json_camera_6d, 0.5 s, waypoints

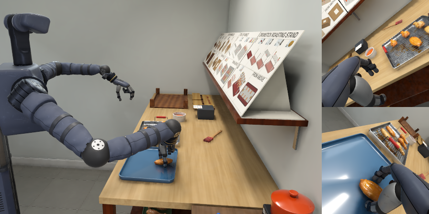R 12 242 1151, -1 96 28, -14 -28 95, 54, tips 15 12 125, 24 81 125, 7 81 126, -10 40 66, -21 39 59. L -229 -57 1653, 14 95 27, -99 13 5, 55, tips 15 -12 125, 24 -81 125, 6 -82 125, -10 -40 66, -21 -39 60. Base. Camera 1471, 1 -96 -28
{"right": {"position": [0.012, 0.242, 1.151], "rotation": [-0.990, 0.032, -0.138, -0.141, -0.277, 0.950], "gripper": 0.054, "thumb": [0.015, 0.012, 0.125], "index": [0.024, 0.081, 0.125], "middle": [0.007, 0.081, 0.126], "ring": [-0.010, 0.040, 0.066], "little": [-0.021, 0.039, 0.059]}, "left": {"position": [-0.229, -0.057, 1.653], "rotation": [-0.017, 0.274, -0.962, -0.991, 0.126, 0.053], "gripper": 0.055, "thumb": [0.015, -0.012, 0.125], "index": [0.024, -0.081, 0.125], "middle": [0.006, -0.082, 0.125], "ring": [-0.010, -0.040, 0.066], "little": [-0.021, -0.039, 0.060]}, "base": [0.000, 0.000, 0.000]}

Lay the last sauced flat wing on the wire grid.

{"right": {"position": [0.012, 0.242, 1.150], "rotation": [-0.991, 0.030, -0.133, -0.136, -0.278, 0.951], "gripper": 0.036, "thumb": [0.015, 0.021, 0.125], "index": [0.024, 0.071, 0.125], "middle": [0.007, 0.069, 0.126], "ring": [-0.010, 0.040, 0.066], "little": [-0.021, 0.039, 0.059]}, "left": {"position": [-0.229, -0.056, 1.652], "rotation": [-0.017, 0.274, -0.962, -0.991, 0.126, 0.053], "gripper": 0.055, "thumb": [0.015, -0.012, 0.125], "index": [0.024, -0.082, 0.125], "middle": [0.006, -0.081, 0.126], "ring": [-0.010, -0.040, 0.065], "little": [-0.021, -0.039, 0.060]}, "base": [0.000, 0.000, 0.000]}
